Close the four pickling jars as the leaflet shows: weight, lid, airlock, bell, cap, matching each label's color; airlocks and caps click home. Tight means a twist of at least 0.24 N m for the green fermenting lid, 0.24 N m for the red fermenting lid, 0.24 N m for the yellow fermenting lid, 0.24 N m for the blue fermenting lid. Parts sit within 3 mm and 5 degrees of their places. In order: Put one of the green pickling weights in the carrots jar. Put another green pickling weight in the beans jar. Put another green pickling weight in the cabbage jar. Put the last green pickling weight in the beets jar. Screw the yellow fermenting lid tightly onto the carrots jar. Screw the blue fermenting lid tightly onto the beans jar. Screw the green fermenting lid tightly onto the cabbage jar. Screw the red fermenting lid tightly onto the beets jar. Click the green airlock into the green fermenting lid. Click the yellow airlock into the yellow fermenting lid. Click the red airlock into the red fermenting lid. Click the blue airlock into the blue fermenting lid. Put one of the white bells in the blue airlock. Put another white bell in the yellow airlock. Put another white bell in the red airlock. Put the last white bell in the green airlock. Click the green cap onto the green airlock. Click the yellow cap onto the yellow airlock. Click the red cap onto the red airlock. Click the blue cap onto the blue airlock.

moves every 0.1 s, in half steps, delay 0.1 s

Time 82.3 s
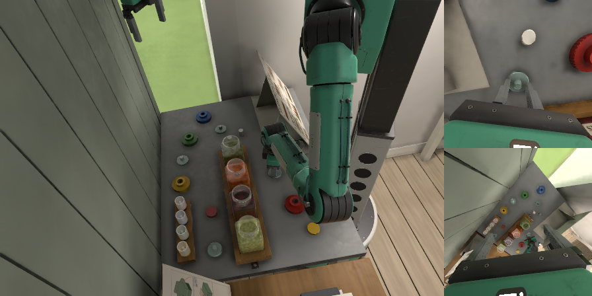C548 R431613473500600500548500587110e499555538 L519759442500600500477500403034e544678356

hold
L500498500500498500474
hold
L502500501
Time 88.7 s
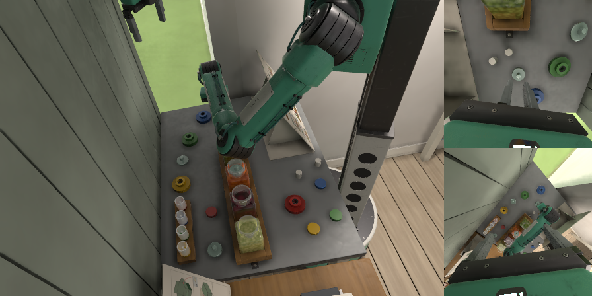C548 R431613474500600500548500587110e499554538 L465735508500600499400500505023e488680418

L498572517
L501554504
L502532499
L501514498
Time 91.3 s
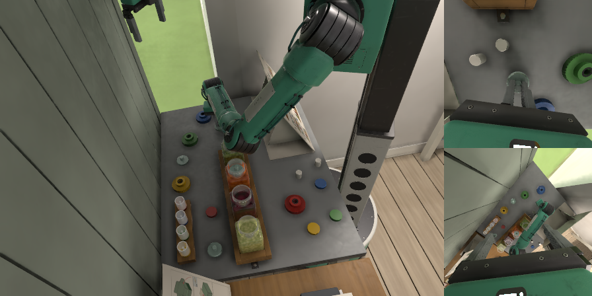C548 R431613473500600500548500587110e499554538 L464749510500600500400500505015e491682420

L515398455e478480446
L522404432
L526416417
L529430406
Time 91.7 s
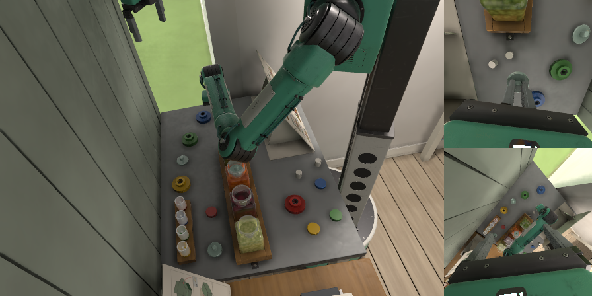C548 R431613473500600500548500587110e499554538 L468729498499600500400499505015e489678404

L532442399
L535450394
L536454392
L532466399
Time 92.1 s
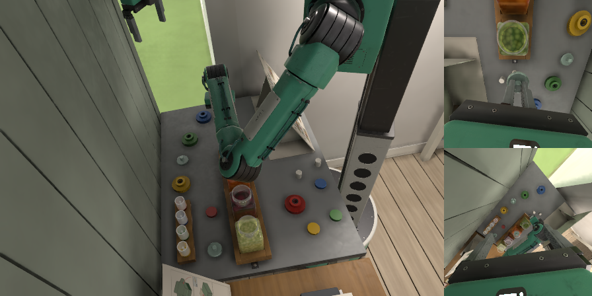C548 R431613473500600500548500587110e499554538 L474716475499600500400499505015e492673381

L527484414
L520502441
L509518473
L502520493
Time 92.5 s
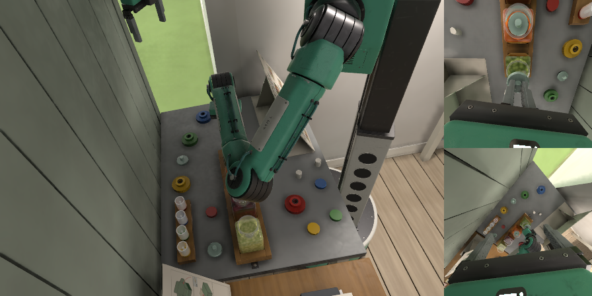C548 R431613473500600500548500587110e499554538 L479714459500600500400500505015e497668368

L502510501
hold
L504498501
hold
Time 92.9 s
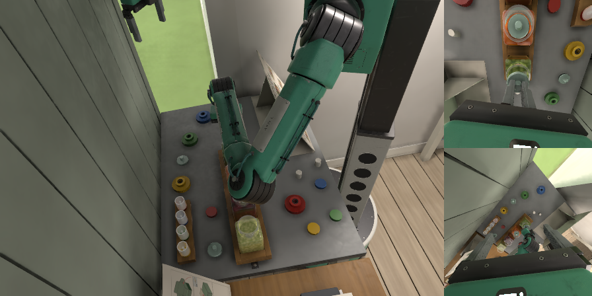C548 R431613474500600500548500587110e499554538 L479717459500600500400500505015e498668368

hold
L502510499
L499524498
L499536498
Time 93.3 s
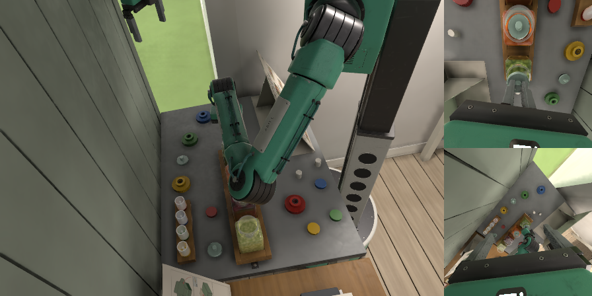C548 R431613473500600500548500587110e499554538 L479719458500600500400500505015e498669368

L502544499
L504542499
L502536501
L502526501
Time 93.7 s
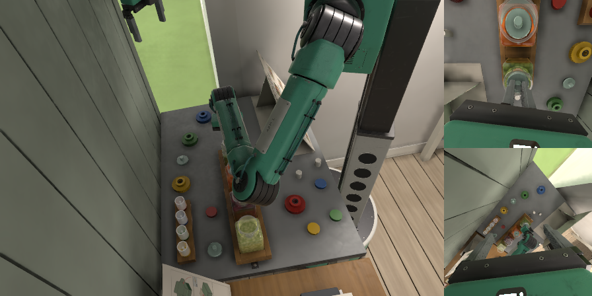C548 R431613473500600500548500587110e499554538 L479728458500600500400500505015e501670368

L502516501
hold
hold
L502500499
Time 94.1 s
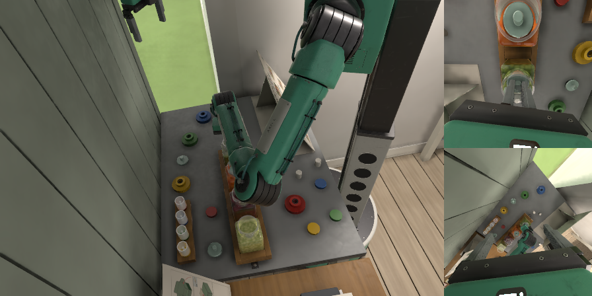C548 R431613473500600500548500587110e499554538 L479731458500600500400500505015e501671368

hold
L502500499500500500510
L502500499500500500509
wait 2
L503486503
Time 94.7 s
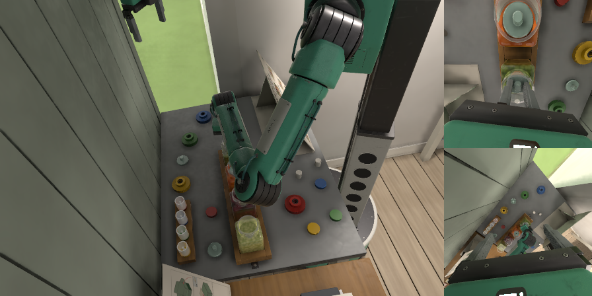C548 R431613473500600500548500587110e499554538 L478731458500600500400500505024e501671368

L505466503
L495446503
L479430506
L449444511
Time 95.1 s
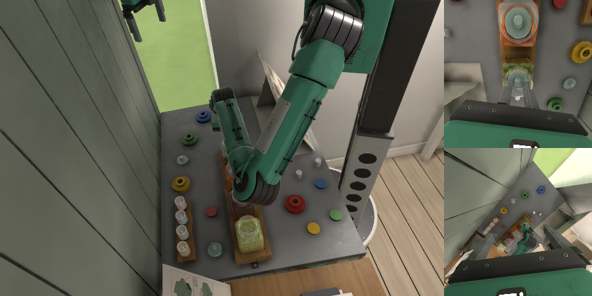C548 R431613473500600500548500587110e499554538 L477723458500600500400500505024e498669368

L418486517
L400524520
L397546518
L403554517
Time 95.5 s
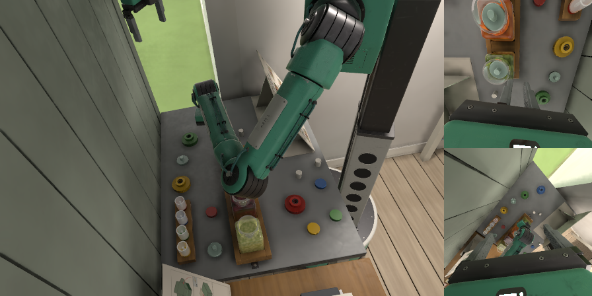C548 R431613473500600500548500587110e499554538 L459722462501600500400501505024e491668376

L405558516
L405560516
L405560516
L413556516
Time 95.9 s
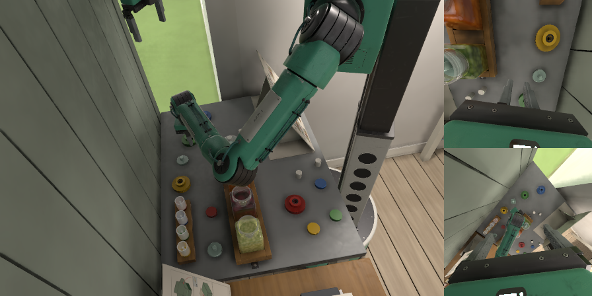C548 R431613473500600500548500587110e499554538 L440734465501600500400501505024e486669385

L427548513
L451538509
L476530504
L494522502
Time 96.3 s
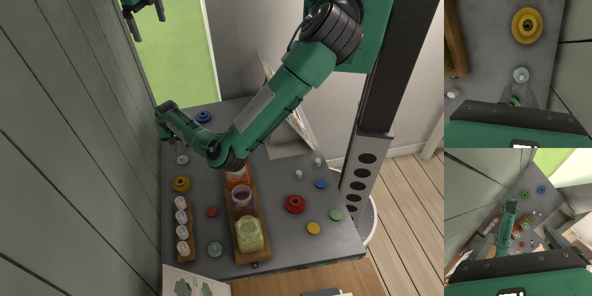C548 R431613474500600500548500587110e499554538 L423745468501600500400501505024e481670397

hold
hold
hold
hold
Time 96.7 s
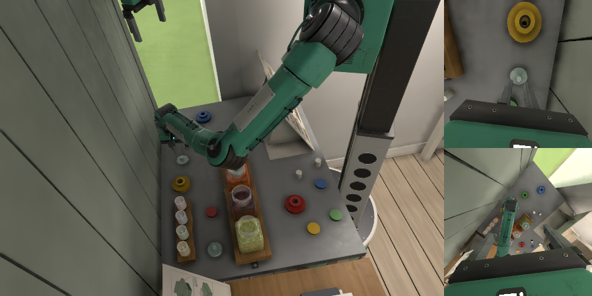C548 R431613473500600500548500587110e499554538 L422748468500600500400500505024e481670399

L501516502501500502511
L499534504
L501542504
L502540501
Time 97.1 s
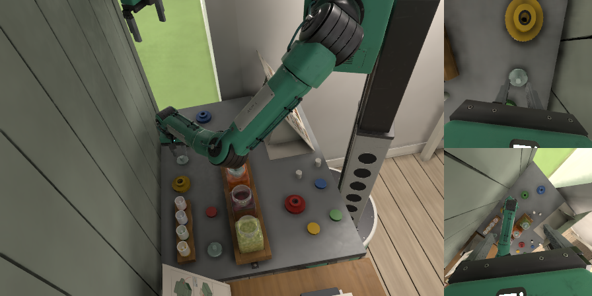C548 R431613473500600500548500587110e499554538 L422753468500600500400500505035e482672400

L502530501
L502518499
L502508501
hold
